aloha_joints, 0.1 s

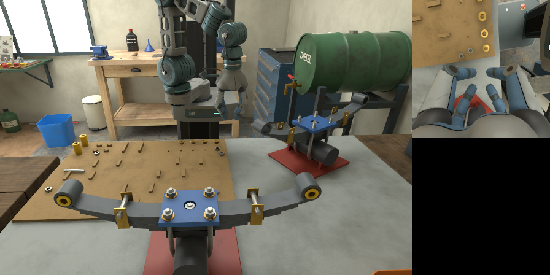R joints 24 -74 -8 131 -1 57 -76, 378 133 142, 0 1 -100, -60 80 1, 36, tips 0 -27 157, 28 0 158, 0 28 158, -28 0 157. Torso joints 592. Base. Camera 1216 36 487, -89 1 -46, 2 100 -2
[0.416, -1.285, -0.141, 2.283, -0.013, 0.995, -1.329, 0.23, 0.000, -0.027, 0.157, 0.028, 0.000, 0.158, 0.000, 0.028, 0.158, -0.028, 0.000, 0.157, 0.592, 0.000, 0.000, 0.000]

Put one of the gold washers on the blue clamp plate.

[0.522, -1.303, -0.198, 2.418, -0.009, 0.927, -1.447, 0.20, 0.000, -0.024, 0.156, 0.023, 0.000, 0.156, 0.000, 0.024, 0.156, -0.024, 0.000, 0.156, 0.592, 0.000, 0.000, 0.000]
